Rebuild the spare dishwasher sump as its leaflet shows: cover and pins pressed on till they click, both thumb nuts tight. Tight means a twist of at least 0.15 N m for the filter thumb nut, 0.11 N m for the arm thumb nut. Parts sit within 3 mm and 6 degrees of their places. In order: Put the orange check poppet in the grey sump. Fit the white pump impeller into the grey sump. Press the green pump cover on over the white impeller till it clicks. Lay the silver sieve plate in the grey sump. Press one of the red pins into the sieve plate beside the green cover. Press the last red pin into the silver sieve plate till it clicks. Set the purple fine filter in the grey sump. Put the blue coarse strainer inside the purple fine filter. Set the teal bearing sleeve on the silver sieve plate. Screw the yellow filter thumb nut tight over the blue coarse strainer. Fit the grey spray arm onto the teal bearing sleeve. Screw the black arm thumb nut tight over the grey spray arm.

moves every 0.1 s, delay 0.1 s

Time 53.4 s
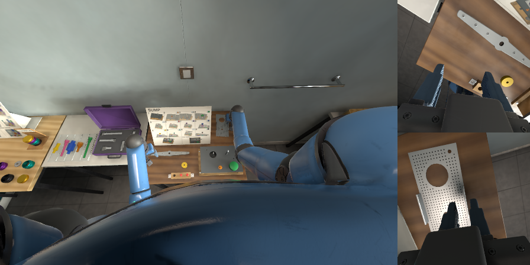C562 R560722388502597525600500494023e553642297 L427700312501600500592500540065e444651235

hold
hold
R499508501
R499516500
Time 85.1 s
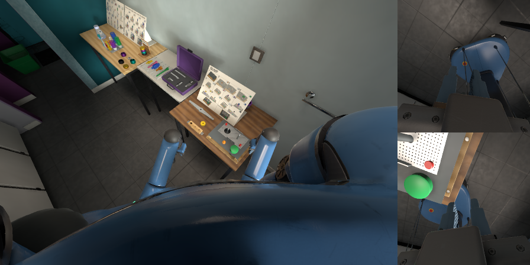C562 R584698319500600500598500480025e546651250 L471696318500600500595500470024e448651242

B453469565
B454469564
B455469564
B456470562
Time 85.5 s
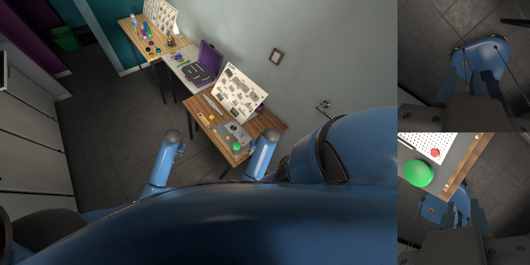C562 R583698319500600500598500480025e546651250 L471696318500600500595500470024e447651242

B457471560
B459471558
B460472557
B461474554
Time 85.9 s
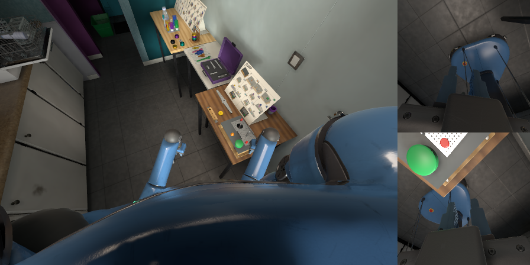C562 R583698319500600500598500480025e546651250 L471696318500600500595500470024e447651243

B463476551
B466478548
B468479545
B469480542
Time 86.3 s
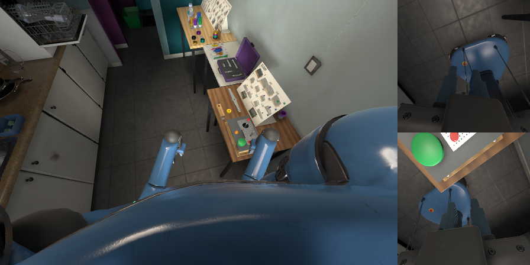C562 R583698319500600500598500480025e546651250 L471696318500600501595500470024e447651243

B471482539
B475484535
B478485531
B480487528
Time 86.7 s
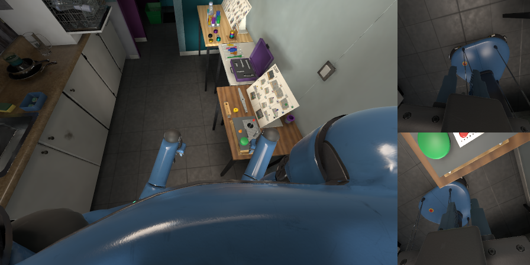C562 R583698319500600500598500480025e545651250 L471696318500600500595500470024e447651243

B482489524
B485491519
B489493515
B492495511
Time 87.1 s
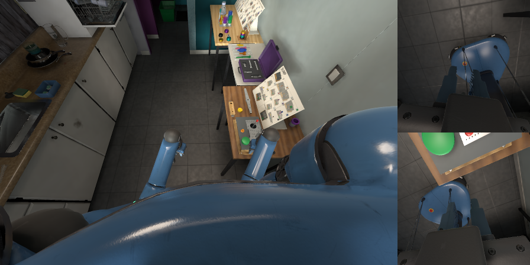C562 R583699319500600500598500480025e546651250 L471696318500600500595500470024e447651242

B495497508
hold
B499498501
B499493501
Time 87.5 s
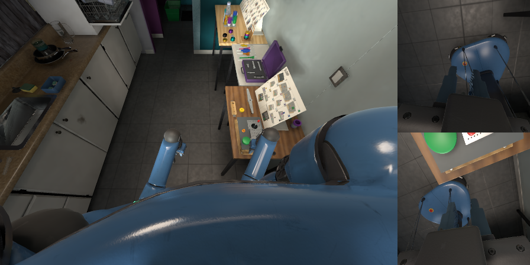C562 R583699319500600500598500480025e545651250 L471696318500600500595500470024e447651243

B498488503
B497483504
B496478505
B495473507
